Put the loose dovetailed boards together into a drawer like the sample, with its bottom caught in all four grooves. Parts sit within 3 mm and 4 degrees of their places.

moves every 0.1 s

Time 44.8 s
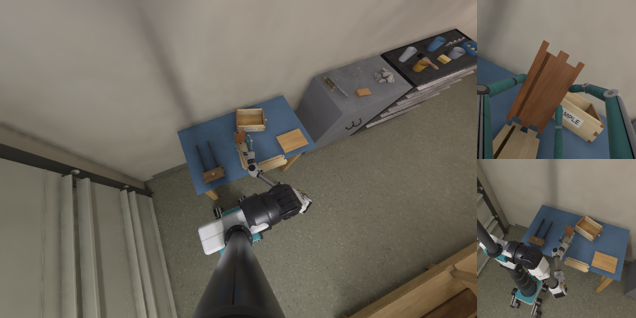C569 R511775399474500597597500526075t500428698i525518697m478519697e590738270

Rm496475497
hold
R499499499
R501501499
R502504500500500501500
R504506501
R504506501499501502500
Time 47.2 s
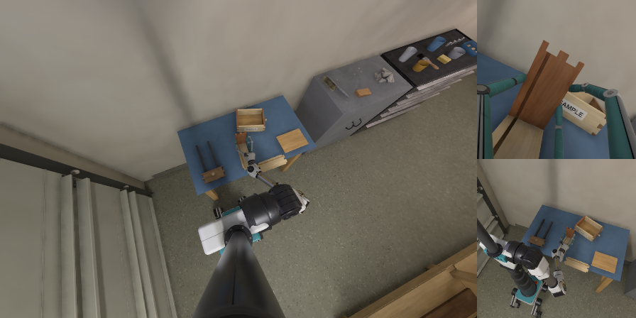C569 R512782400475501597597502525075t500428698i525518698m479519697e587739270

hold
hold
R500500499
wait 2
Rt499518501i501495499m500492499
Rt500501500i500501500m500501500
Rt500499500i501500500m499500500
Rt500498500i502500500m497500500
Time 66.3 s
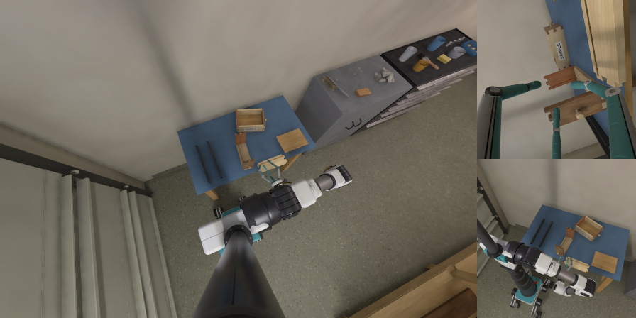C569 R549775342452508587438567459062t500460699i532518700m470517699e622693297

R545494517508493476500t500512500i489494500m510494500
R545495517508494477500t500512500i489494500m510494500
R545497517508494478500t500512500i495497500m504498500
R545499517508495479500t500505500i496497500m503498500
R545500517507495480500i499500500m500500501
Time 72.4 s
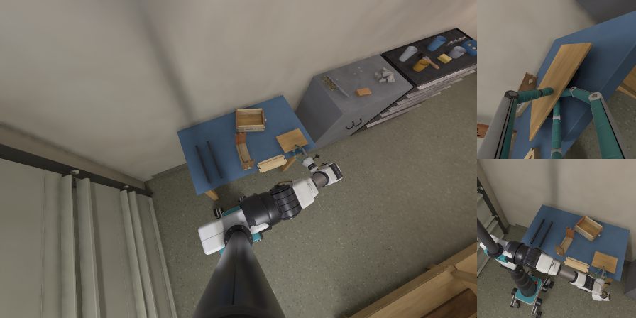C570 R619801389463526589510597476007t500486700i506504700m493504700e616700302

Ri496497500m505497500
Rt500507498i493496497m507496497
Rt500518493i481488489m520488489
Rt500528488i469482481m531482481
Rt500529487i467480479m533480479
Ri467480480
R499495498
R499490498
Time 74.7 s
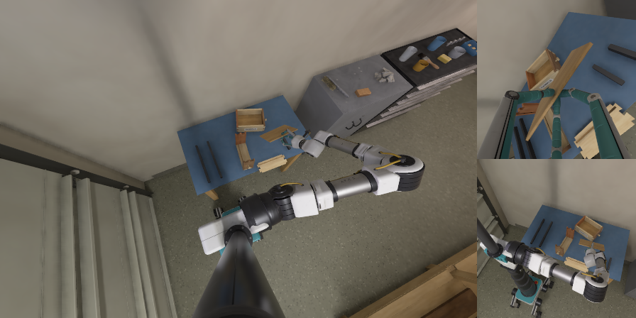C570 R574741382469569566528573437000t500490698i503503698m496503699e632628281

R433465486479536520500e507532502
R433469487477539522500e502536522
R434471489475540523500
R437473490474540523500
R439475491473540522500
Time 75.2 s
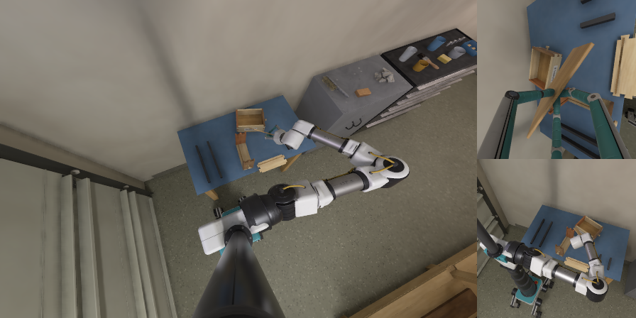C570 R549729378479581555469548418000t500490698i503503698m496503699e633643289

R439477492471539520500
R439478493469539518500
R438480493467538515500
R437481493466538511500
R438484493467535506500e438535573
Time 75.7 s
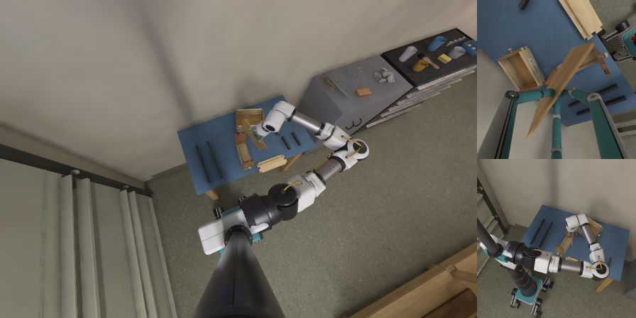C570 R525722373481594527421502438000t500490698i503503698m496503699e619661318

R442489494468532502500e438524564
R451494495473525500500
R462500496479519498500
R476503496487512498500
R487505497493507499500
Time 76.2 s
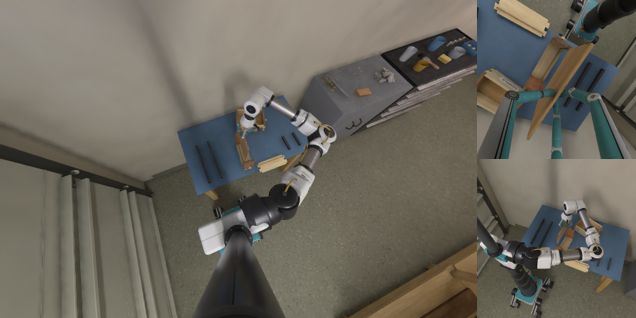C570 R507721369485599498405485472000t500490698i503503698m496503699e598669338

R494505497
hold
R499500498
hold
hold
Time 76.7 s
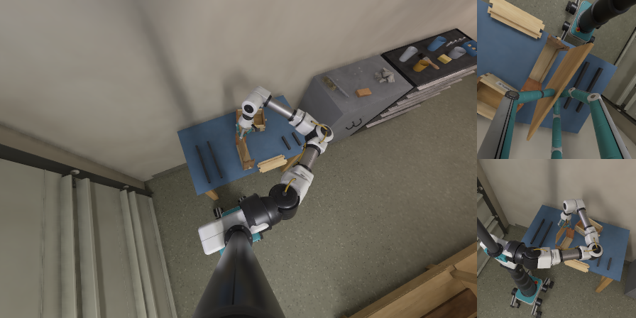C570 R506722369485599496405484475000t500490698i503503698m496503699e597670339

hold
hold
R500499498
hold
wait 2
R499499498501499497500
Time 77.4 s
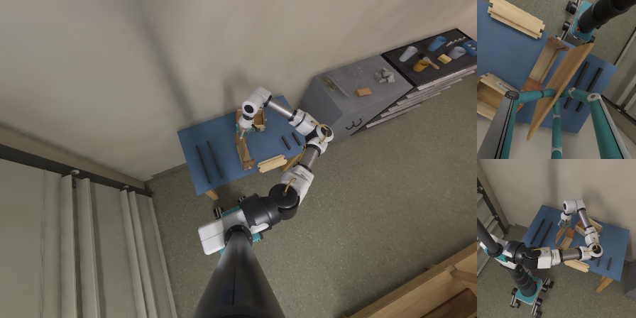C570 R506722369485599496405484475000t500490698i503503698m496503699e597670339

R498501498502499495500
R498505498502498493500
R498509498502498494500
R499513498
R499515499501499498500
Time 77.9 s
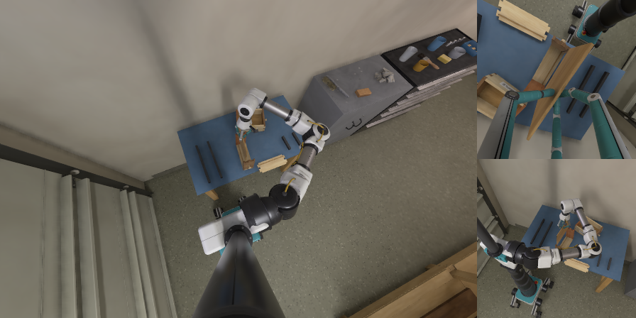C570 R506726369492600498404491472000t500490698i503503698m496503699e594671341

R500513498
R499509498
hold
R500501499
hold
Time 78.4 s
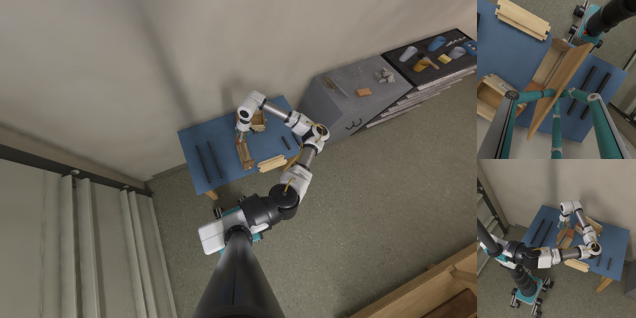C570 R506730369492600498404492472000t500490698i503503698m496503699e594672341

R500499499
hold
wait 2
R500499498501500500500
R500500498
R500501498
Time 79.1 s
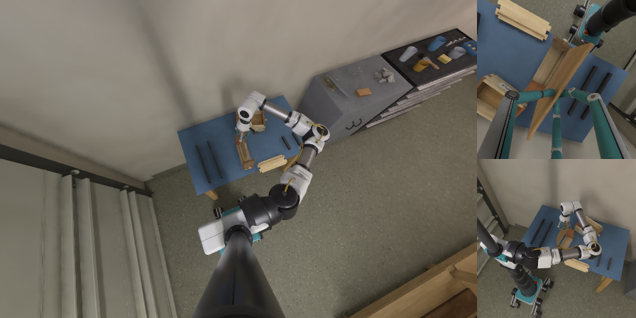C570 R506730369492600499404492472000t500490698i503503698m496503699e594672340

R499501498
R499502498
R499503498
R499503498
R499502498
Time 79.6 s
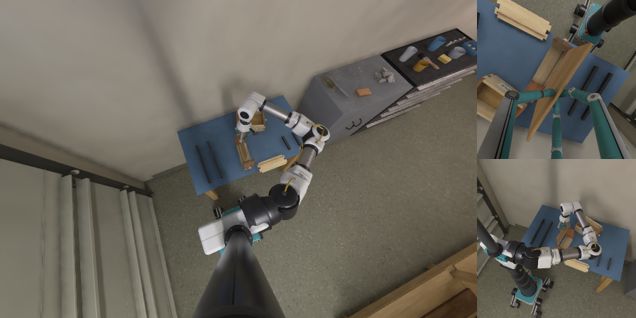C570 R506731369492600499404492472000t500490698i503503698m496503699e594673340

hold
hold
hold
R500502498
R500506498
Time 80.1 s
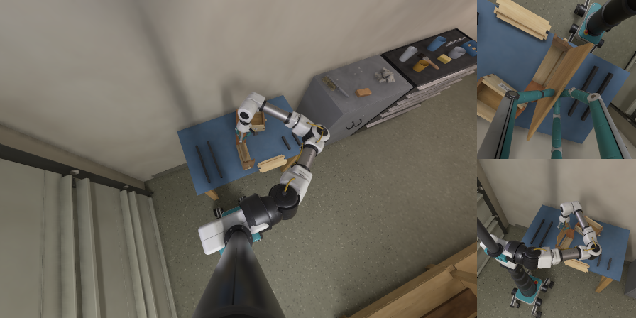C570 R506732369492600499404492472000t500490698i503503698m496503699e594673340

R500512498
R499518499
R499525499
R499530499
R499534498
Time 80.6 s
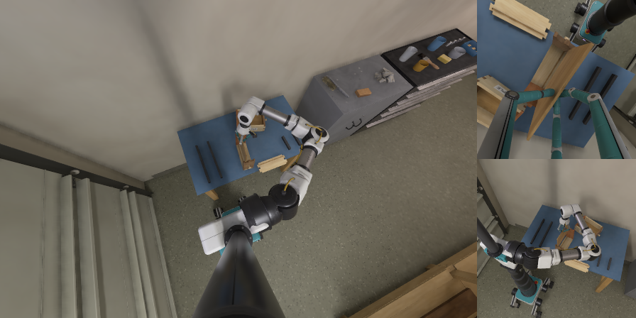C570 R506740369492600498404492472000t500490698i503503698m496503699e595676339

R499535498
R500536497
R500536498
R500535498
R500534498
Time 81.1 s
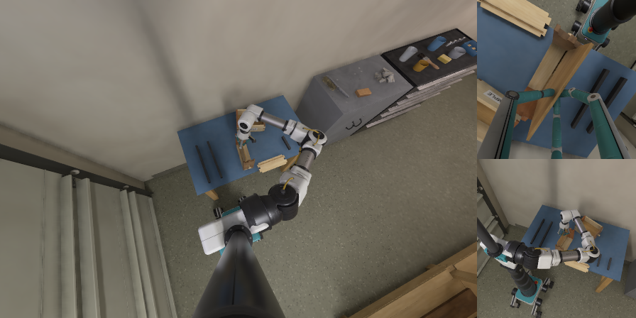C570 R506755369492600498404492472000t500490698i503503698m496503699e594681337

R499531498
R499528498
R499523499
R499518498
R500512498
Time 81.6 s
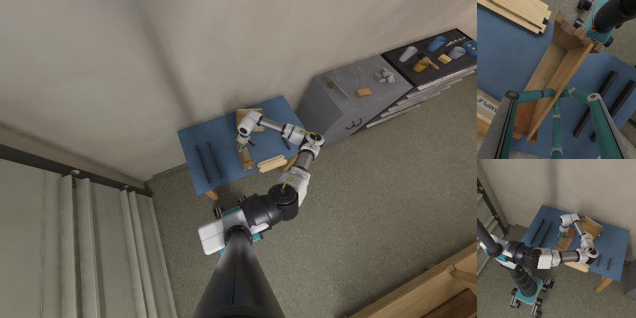C570 R506767369492600498404492472000t500490698i503503698m496503699e594685336

R500508499
R500505499e501498500
hold
hold
hold
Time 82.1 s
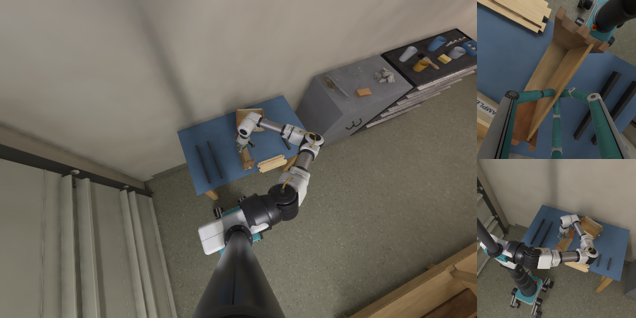C570 R506769369492600499404492472000t500490698i503503698m496503699e594685337

hold
R499500499t500521491i475485486m525485486
Rt500507497i491495496m509495496
Rt500499500i501500500m499500500
Rt500499500i501500500m499500500
Rt500499500i501500500m499500500
Rt500498500i501500500m499500500
Rt500494500i506503500m494503500
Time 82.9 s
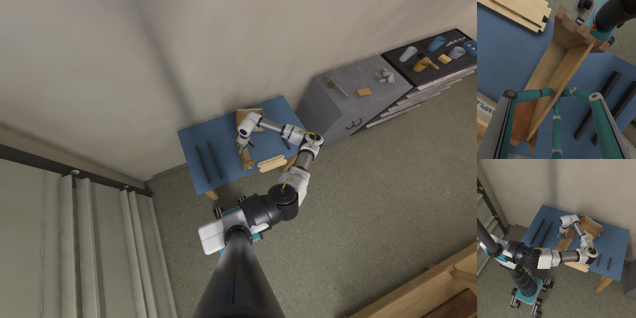C570 R506770369492600499404492472007t500486698i506505699m493505699e593685337

Rt500492501i511505500m489505500
Rt500495501m491504500
Rt500500501i505502500m496502500
R500498498t500498500i504502500m497502500
R500495498t500492500i508504500m493505500
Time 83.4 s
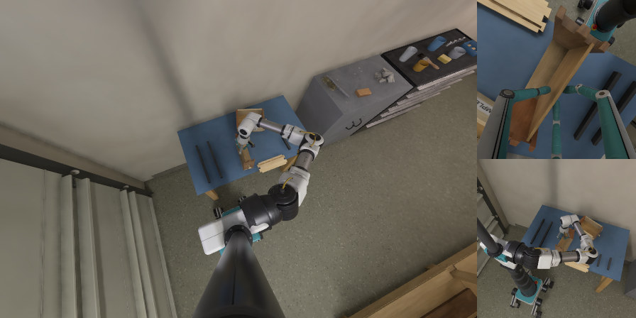C570 R506770369492600499404492472029t500479699i518510699m482510699e594685337

R500491498t500491500i508505500m492505500
R500483499
R501476499499500501500
R506465498497499504500
R513456495493498509500
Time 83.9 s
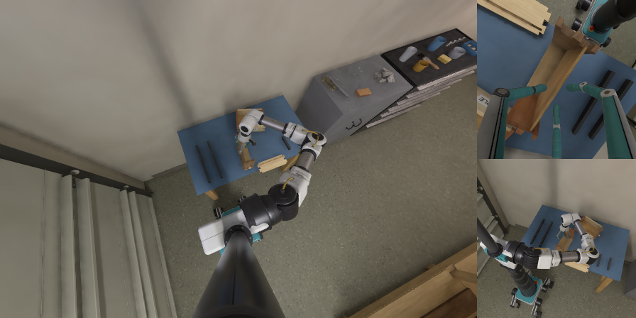C570 R507761369490599497405489472045t500471700i525515699m475514699e595683336

R526449493488497516500
R536447490483496523500
R547451487479497531500
R554457485477499538500
R558469483477504543500
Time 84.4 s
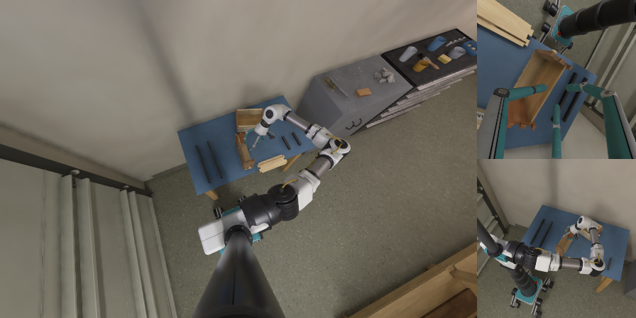C570 R521742362456585472417449476045t500471700i525515699m475514699e614673322

R559481481479508545500
R558497479482514545500
R557511477485520545500
R555526474489526543500
R554539471494532540500
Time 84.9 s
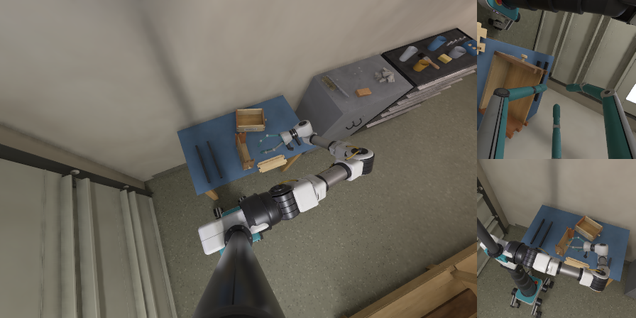C570 R540740353410534472463407506045t500471700i525515699m475514699e627661304

R552550469498538534500
R549558466501542529500
R545565464504546523500
R541571462505548517500
R537575461506550511500e491571480
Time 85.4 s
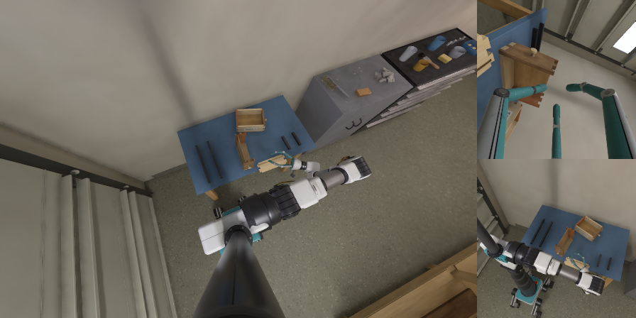C570 R558761344404498529506401512045t500471700i525515699m475514699e628671299

R533577461506551505500e487577472
R529579463505551499500e483579466
R525579466503549495500
R519573472501545492500
R512563481500539492500
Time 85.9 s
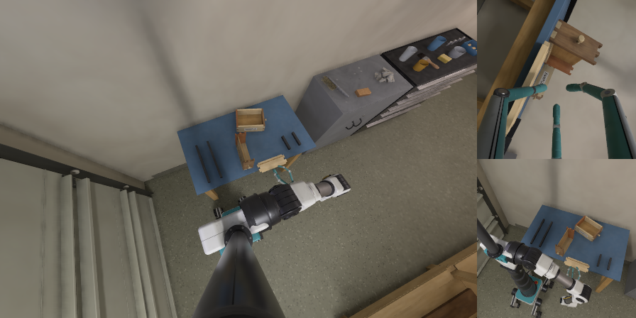C569 R572792336442496581507400500045t500471700i525515699m475514699e622700287

R506549492499531492500
R500536501499522494500
R497521507499514496500
R496510509499507498500
R496503507
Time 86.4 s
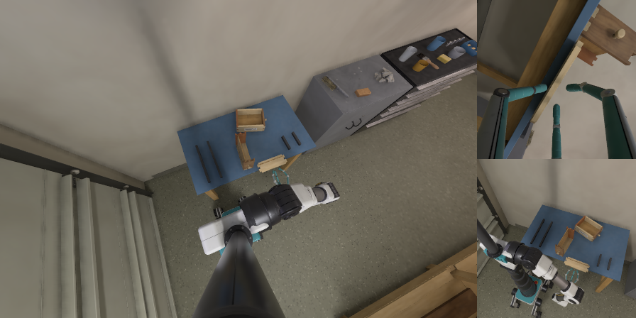C569 R575804338464499593500400499045t500471700i525515699m475514699e615713280

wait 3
R499499500
hold
hold
R499499500
R499499501
hold
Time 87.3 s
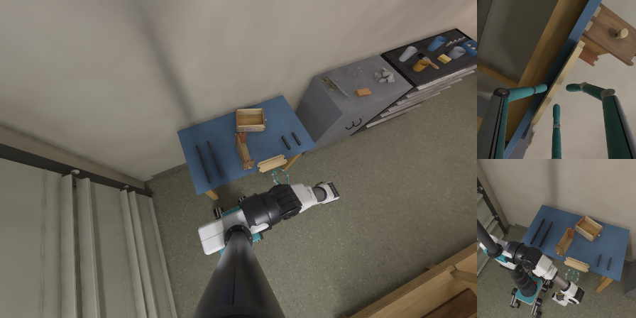C569 R574804339464500593500400500045t500471700i525515699m475514699e615713280

R499499501
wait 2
R497499503
R496499508
R493499516
R491499521e496501511
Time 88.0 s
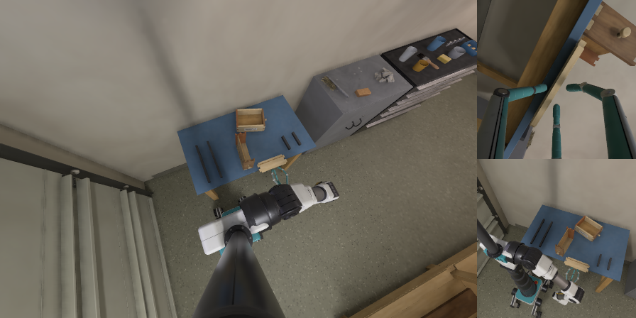C569 R573804341464500593500400500045t500471700i525515699m475514699e615713281

R491499521
R492499517
R495499510
hold
hold
